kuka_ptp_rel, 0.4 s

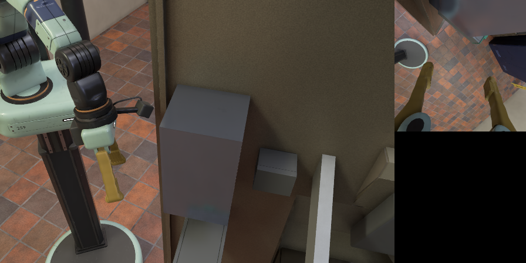R joints -27 22 96 -4 44 -52, 391 161 1207, 28 10 -95, 95 -16 26, 100. Torso joints 940. Camera 834 159 1739, -67 24 -70, 30 95 4

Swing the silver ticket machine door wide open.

PTP_REL {A1 4.61, A2 6.47, A3 -9.88, A4 15.78, A5 5.46, A6 -2.94}
